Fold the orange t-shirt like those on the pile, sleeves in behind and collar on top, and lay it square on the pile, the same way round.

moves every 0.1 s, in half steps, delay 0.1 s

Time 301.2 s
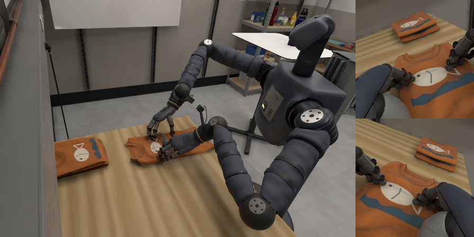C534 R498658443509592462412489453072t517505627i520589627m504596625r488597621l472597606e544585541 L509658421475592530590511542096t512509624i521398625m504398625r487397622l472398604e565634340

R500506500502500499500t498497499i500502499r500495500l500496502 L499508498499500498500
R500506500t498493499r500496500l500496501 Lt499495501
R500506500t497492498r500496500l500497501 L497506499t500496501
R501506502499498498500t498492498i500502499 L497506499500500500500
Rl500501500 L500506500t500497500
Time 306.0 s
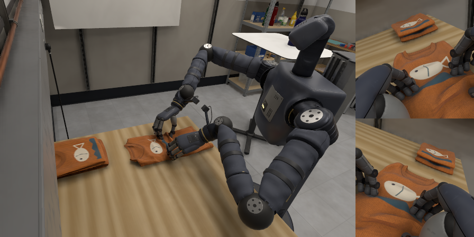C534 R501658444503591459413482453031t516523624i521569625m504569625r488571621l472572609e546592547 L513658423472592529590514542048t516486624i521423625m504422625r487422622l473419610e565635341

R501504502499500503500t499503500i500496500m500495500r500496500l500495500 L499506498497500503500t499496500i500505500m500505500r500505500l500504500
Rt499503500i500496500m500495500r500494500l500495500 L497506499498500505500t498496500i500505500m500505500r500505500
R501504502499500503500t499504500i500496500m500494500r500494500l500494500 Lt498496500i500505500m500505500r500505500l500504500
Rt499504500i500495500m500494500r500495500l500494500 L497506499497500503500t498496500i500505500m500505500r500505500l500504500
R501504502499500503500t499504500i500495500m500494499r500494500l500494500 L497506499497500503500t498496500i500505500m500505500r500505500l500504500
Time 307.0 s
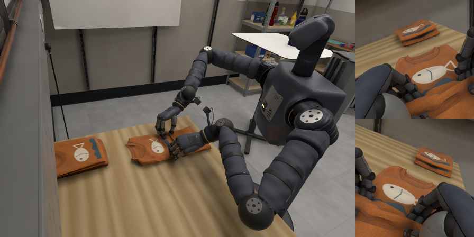C534 R501658444499590457414477454008t515532625i521556626m504555626r488556622l472554610e548596549 L513658422466591526589521541022t518475624i521439625m504437625r487438622l472431610e565636342

Rt500507499i500494499m500493499r500495500 L497506499499500503500t498496500i500505500m500505500r500505500l500506500
Rt500508499i500492498m500493499r500494500 Lt498496500i500506500m500505500r500505500l500506500
Rt501517495i500490497m500494497r500494499 Lt498496500i500506500m500506500r500506500l500506500
Rt503535485i498482492m501490494 Lt498496500i500506499m500506499r500506500l500506500
Rt506548472i497473486m501485490r501492496 L500504500t498496500i500507499m500506499r500506500l500506500
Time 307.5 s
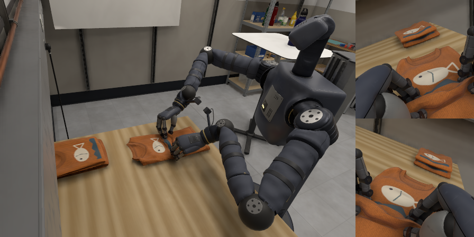C534 R501658444498590457415476454004t515533626i522552626m504552627r487550623l472549610e548597549 L512658422465590526588523541009t517469624i521446626m504445626r487446622l472441610e566636342

Rt506549472 Lt498495500i500506499m500506500r500506499l500506500
Rm500484491 Lt498493500i500506499m500505500l501506500
Rt506548472i496473486 Lt498494499m500506499l501506499
Lt500482494i498511496m500506497
Lt502465485i497519491m501511494
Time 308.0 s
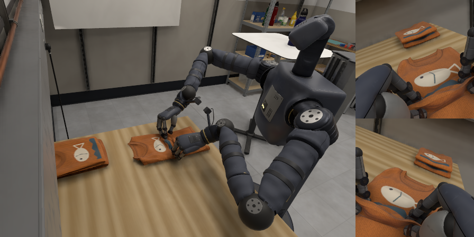C534 R501658445499590457415476454002t516535625i521552626m506552627r488547621l472549610e548597549 L512658422465590525588523541004t516468626i522450626m504449627r487452621l473450609e566636342

Lt505452473i496527485m502515491r500501500
hold
hold
R500502500 L500502500
R498496501e499484496 L500496500
R498488501e499476496 L498486501t505454473
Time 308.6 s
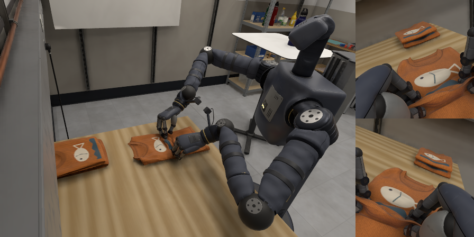C534 R501658445499590457414477454002t516535625i521552626m506552627r488546620l472549610e548596549 L512658422465590525588523541001t516465625i522449626m503450626r487453621l473451609e566636342

R498480501e499476496 L497478499m503515492
R500476500e502480499 L499474498
R500472500e502478499 L499472498e487486500
R500474500e502478499 L500474500e489484500
R496470500e502474499 L497472499e492480501
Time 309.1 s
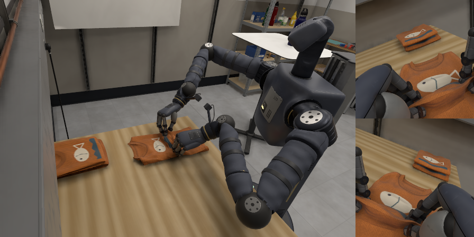C534 R501653445499590457414477454002t516535625i521552626m506552627r488545620l472549610e548591549 L512653422465590525588522541001t517465625i522449626m503450626r487453621l473451609e563634342

R498480501e501480497 L502480499
R498482501e502484499 L499482498
R500488500e502488499 L498488501
Re500498500
hold
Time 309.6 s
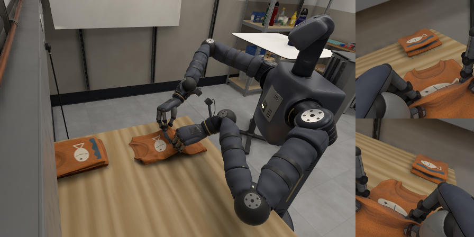C534 R500647445499590457414477454002t516535625i521552626m506552627r488545620l472549610e548586549 L512648421465590525588522541001t517465625i522449626m503450626r487453621l473451609e561631342

R500500500
hold
hold
R497490499 L499490496
R495478498 L496480495
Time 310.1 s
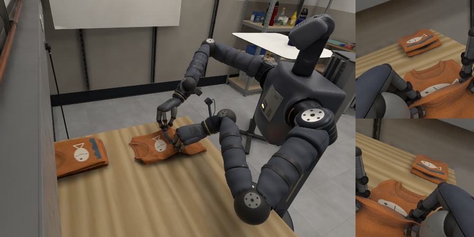C534 R500647445499590457414477454002t516535625i521552626m506552627r488545620l472549610e548586549 L512648421465590525588522541001t517465625i522449626m503450626r487453621l473451609e562631342

R492472496 L492472496499500503500
R492470495499500503500 L492470496
R490466495 L490466497499500503500
R490464495499500503500 L490462495499500503500
R489460493499500503500 L487460494499500503500
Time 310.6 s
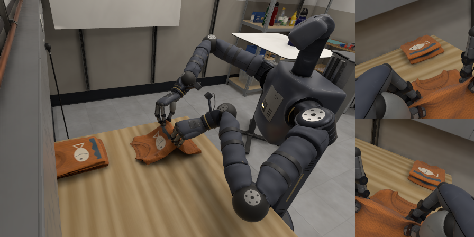C534 R498639444498590456415476454002t516535625i521552626m506552627r488545620l472549610e549581548 L509640420464590525588524541001t517465625i522449626m503450626r487453621l473451609e560628342

R487458494499500503500 L486458492499500503500
R485456493499500503500e504464488 L485458493497500503500
R483456494497500503500e504466488 L483456494498500505500
R480456492498500505500e504468488 L481456494
R478456493498500505500 L478456493498500505500
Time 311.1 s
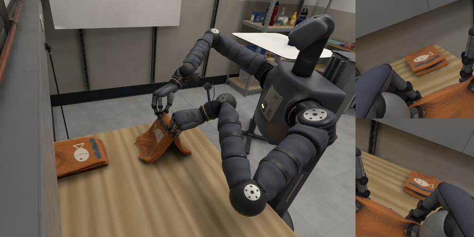C534 R494628442495589455415472454002t516535625i521552626m506552627r488545620l472549610e549572545 L505628418461589523587528541001t517465625i522449626m503450626r487453621l473451609e557623343

R476456492 L476456492
R474458493497500503500 L474458493498500505500e489472500
R471460492498500505500 L473458491498500505500
R471462492498502505500 L471462492498500505500
R469462490498500505500m500483491 L469464490498498505500
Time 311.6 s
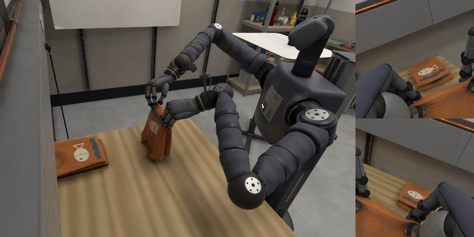C534 R486617440492588453417468455002t516535625i521552626m506552627r488545620l472549610e550565541 L498617416457588521586532540001t517465625i522449626m503450626r487453621l473451609e554616343

R467466491498500505500 L467468491498498505500
R465470492498500505500 L467470491498500505500
R467474493498500505500e492498484 L467472493498500505500
R467476493498500505500e493502486 L469474492498498505500
R467476493498500505500e491508486 L470476494498498507500
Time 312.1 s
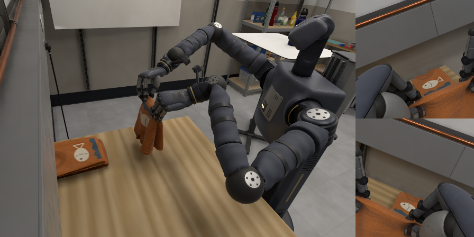C534 R477608437488587451418464455001t516535625i521552626m503552627r488545620l472549610e549563537 L489609414454586519584537540001t517465625i522448626m503450626r487453621l473451609e552612344

R470480494497500503500e489514489 L470480494
R472482493497500503500e489514489 L472482493500500504500
R476484494497500503500e490514491 L476484494498500505500
R482486496e491514493 L482486496
R489492498499500503500e496506495 L491490499
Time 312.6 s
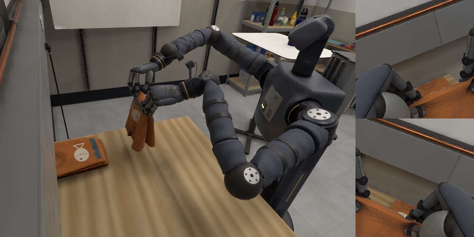C534 R470603435485585449420460456001t516535625i521552626m503552627r488545620l472549610e546567534 L482604412450585517582541540001t517465625i522448626m503450626r487453621l473451609e551610345

Re499500498 L497496499
R500498500
hold
hold
hold
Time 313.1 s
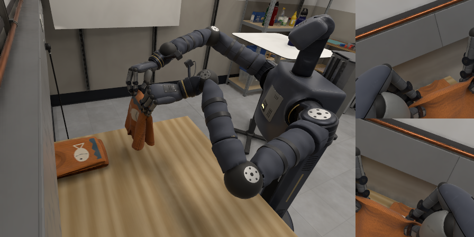C534 R469603435485585449420459456001t516535625i521552626m503552627r488545620l472549610e545567533 L481603412450585517582541540001t517465625i522448626m503450626r487453621l473451609e550609345

L501500502
hold
hold
hold
hold
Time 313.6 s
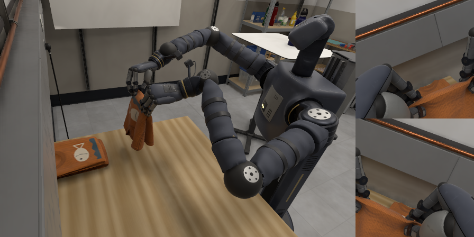C534 R469603435485585449420459456001t516535625i521552626m503552627r488545620l472549610e545567533 L481603412450585517582541540001t517465625i522448626m503450626r487453621l473451609e550609346

hold
hold
hold
hold
hold
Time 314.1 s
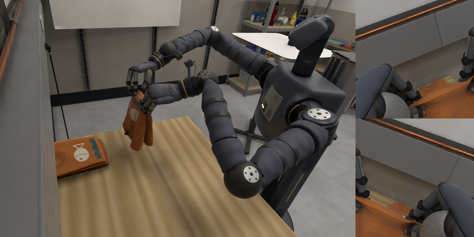C534 R469603435485585449420459456001t516535625i521552626m503552627r488545620l472549610e545567533 L481603412450585517582541540001t517465625i522448626m503450626r487453621l473451609e550609346

hold
hold
R503500501 L503500501
R504500505 L506500504 B502500502
R507498506 L508498505 B504500505
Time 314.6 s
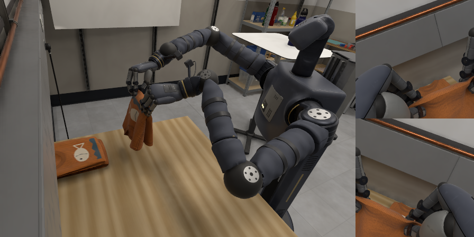C534 R469603435485585449420459456001t516535625i521552626m503552627r488545620l472549610e545567533 L481603412450585517582541540001t517465625i522448626m503450626r487453621l473451609e550609346

R511500507 L508500505500502500500 B506500507
R513500512500502500500 L511500511 B507500508
R518500519500504500500 L514500516500504500500 B509500509
R520500525502504499500 L517498523500504500500 B510500511
R522500526502504499500e523474521 L518500525499504498500 B512500513
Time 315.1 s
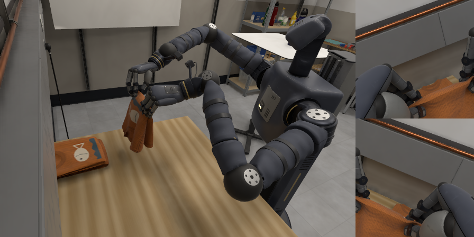C534 R470603433485585449421459455001t516535625i521552626m503552627r488545620l472549610e542565534 L482603410449585516581541541001t517465625i522448626m503450626r487453621l473451609e550609344

R524500530500506500500 L519500527500506500500 B513500515
R527500533500506500500 L519500529500506500500 B514500516
R527500537500506500500 L521500533500506500500e491494510 B515500517
R528500541500506500500 L523498538500506500500 B516500518
R529500543499506498500 L524500540500508500500 B516500519
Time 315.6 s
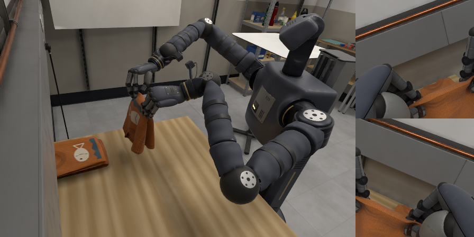C534 R470603431486585449422459453001t516535625i521552626m503552627r488545620l472549610e535560535 L482603408449585516581541542001t517465625i522448626m503450626r487453621l473451609e547609341

R529500545499508498500 L524502540500508500500 B516500519
R531500544502508499500 L524500540500508500500 B516500520
R531500544502508499500 L522498543500508500500 B516500520
R528500545500506500500e527504543 L520500542499508498500 B516500520
R526500546500506500500 L520500542500508500500 B516500519
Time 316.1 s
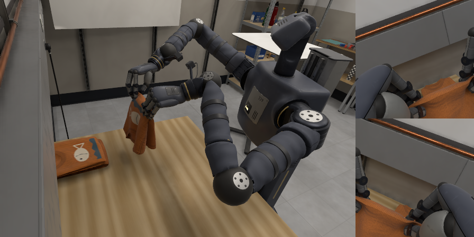C534 R470603430487585449422459453001t516535625i521552626m503552627r488545620l472549610e526562540 L483603408449585515581541543001t517465625i522448626m503450626r487453621l473451609e542609340

R525500544500508500500 L519500540500508500500 B515500518
R524500542500508500500 L517500539500508500500 B513500517
R523500538500506500500 L516498537500506500500 B512500516
R520498537500506500500 L515498535500506500500 B511500515
R516500532502506499500 L513500529500506500500 B510500513
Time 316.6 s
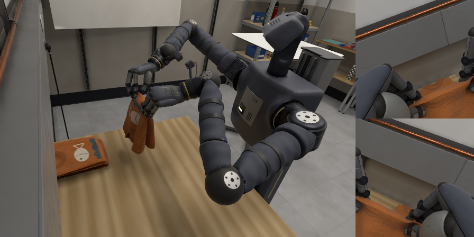C534 R470603431486585448422459453001t516535625i521552626m503552627r488545620l472549610e519565544 L482603409449585515581541542001t517465625i522448626m503450626r487453621l473451609e537609340

R512500527502506499500 L510500526500506500500e490490514 B508500511
R511500524 L507498523500504500500 B506500509
R510498522500504500500 L505498519500504500500 B504500507
R506500517 L501500515 B502500505
R502500512500502500500e509498507 L500500511500502500500
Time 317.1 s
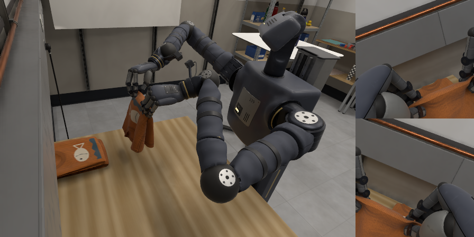C534 R469603433486585449421459454001t516535625i521552626m503552627r488545620l472549610e516567547 L482603410450585516582541541001t517465625i522448626m503450626r487453621l473451609e534608340

R499500509500502500500 L498500507500502500500
R500498506 L500500504
R500500504 L500498504
hold
R501500502
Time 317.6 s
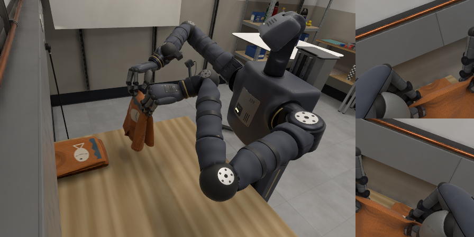C534 R469603434485585449421459455001t516535625i521552626m503552627r488545620l472549610e517567548 L481603412450585516582541540001t517465625i522448626m503450626r487453621l473451609e534608341

R501500502500502500500 L501500502500502500500
hold
L500500500
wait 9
R489500498499500503500 L490498497497500503500
R476498494496500508500 L476498494496500508500
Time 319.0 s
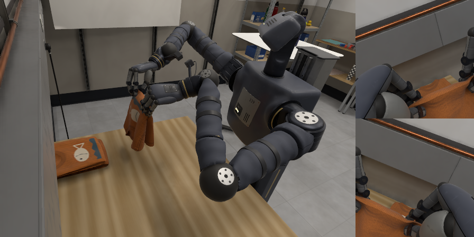C534 R469603435485585449420459456001t516535625i521552626m503552627r488545620l472549610e517567548 L481603412450585517582541540001t517465625i522448626m503450626r487453621l473451609e534608341

R467498491495500510500 L467498491495500510500
R462498489493500511500 L462498489493500511500
R459498488492500512500 L459498488494500513500
R455498489492500514500 L456498486493498515500
R453496488491498516500 L453498488493498515500
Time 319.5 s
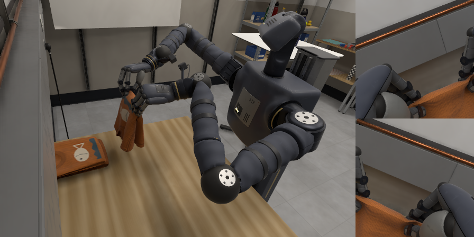C534 R460602432478581446424451458001t516536625i521552626m503552627r488545620l472549610e513571546 L472602409443581513578550537001t517465625i522448626m503450626r487453621l473451609e535608340

R450496487491498516500 L450498487493500515500e504496494
R448498487491500516500 L450496487491500516500
R450498487491500516500 L449496485491500516500
R450498487490500514500e479534484 L452498486493500515500
R453496488490500514500e480530482 L455498487493500515500
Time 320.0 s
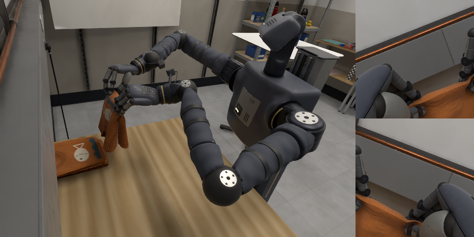C534 R447601428467573440433437461001t516536625i521552626m503552627r488545620l472549610e508579542 L459601406432573506570563534000t517464625i522448626m503450627r487453621l473451609e536608339

R457496488492500514500e480536482 L457498488492498514500
R460498489494500513500e484536487 L460498489494498513500
R465500492493500511500 L467496491496500512500
R474500493495500508500 L474498493497500510500i496530484
R485498495 L485498495498500505500
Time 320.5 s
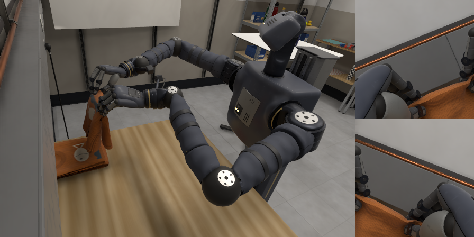C534 R435601425460564435441428465001t516536625i521552626m503552627r488545620l472549610e503587538 L447601403423564502562573530000t517464624i522448626m503450627r487453621l473451609e535610339

R495498498499500503500
hold
hold
L500500500
hold
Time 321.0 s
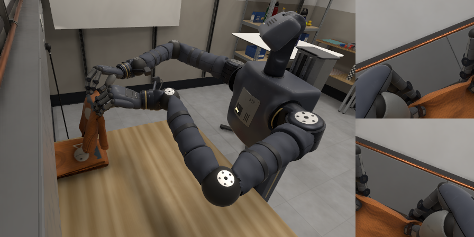C534 R433601425458563434443426466001t516536625i521552626m503552627r488545620l472549610e502589537 L445600402422563501560574529000t517464624i521448626m503450627r487453621l473451609e535610339

hold
hold
hold
hold
hold
